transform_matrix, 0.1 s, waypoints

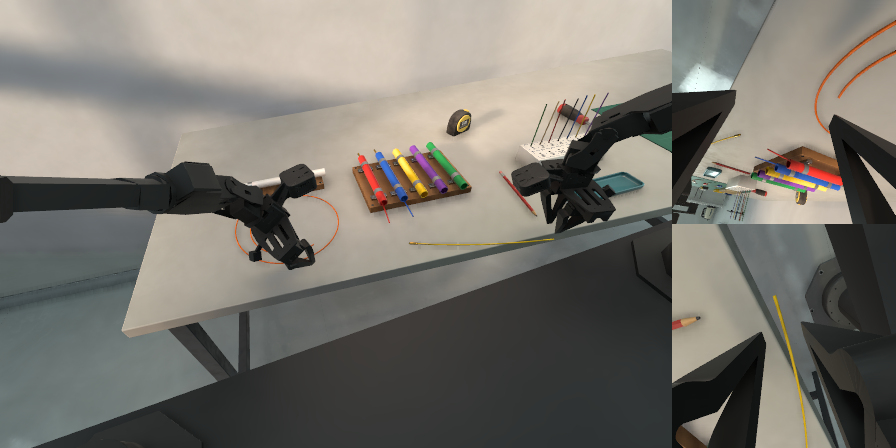R 243 -323 51, 0 1 -100, -97 25 0, 26. L 346 161 82, 9 -47 -88, 97 22 -2, 66. Camera -59 187 524, 70 -16 -70, -31 -95 -9
right matrix: -0.250 -0.968 -0.001 0.243 -0.968 0.250 0.007 -0.323 -0.007 0.003 -1.000 0.051; gripper: 0.026
left matrix: -0.206 0.974 0.092 0.346 0.853 0.224 -0.471 0.161 -0.480 -0.019 -0.877 0.082; gripper: 0.066

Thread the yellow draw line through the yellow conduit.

right matrix: -0.254 -0.967 -0.002 0.243 -0.967 0.254 0.005 -0.323 -0.005 0.003 -1.000 0.051
left matrix: -0.199 0.975 0.099 0.346 0.857 0.222 -0.465 0.161 -0.475 -0.008 -0.880 0.082
